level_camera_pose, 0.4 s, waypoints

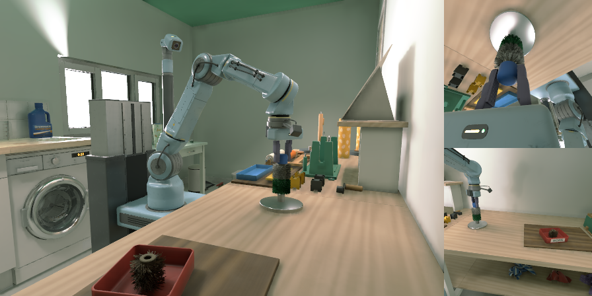R 164 122 777, 0 100 0, -88 0 -48, 31. Camera 1091, 0 12 99, 100 0 0
R541531444500600500412500452031

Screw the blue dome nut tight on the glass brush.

R541531444500600500412500452042
